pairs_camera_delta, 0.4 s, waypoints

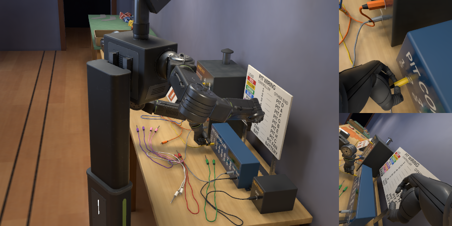R 325 51 1478, 7 73 68, 37 -66 66, 13, tips 14 21 91, 14 58 92, 6 37 62, -8 34 56, -18 33 50. L 209 171 1932, 58 81 -13, 19 -29 -94, 4, tips 14 -27 90, 15 -50 93, 5 -38 53, -8 -36 47, -18 -35 43. Base. Camera 994, 5 -91 -42

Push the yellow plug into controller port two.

R: position x=+1 y=+0 z=+0 grip=+1 thumb thumb_x=+0 thumb_y=+0 thumb_z=+0 index index_x=+0 index_y=-1 index_z=+0 middle middle_x=+0 middle_y=+0 middle_z=+0 little little_x=+0 little_y=+0 little_z=+0 | L: position x=-2 y=+0 z=+0 rotation rx=+0.0 ry=+0.0 rz=+0.1 grip=+8 thumb thumb_x=-1 thumb_y=+4 thumb_z=+0 index index_x=-1 index_y=-8 index_z=-1 middle middle_x=+0 middle_y=+0 middle_z=+5 ring ring_x=+0 ring_y=+1 ring_z=+3 little little_x=+0 little_y=+1 little_z=+2 | base forward=+0 left=+0 turn_left=+0.0
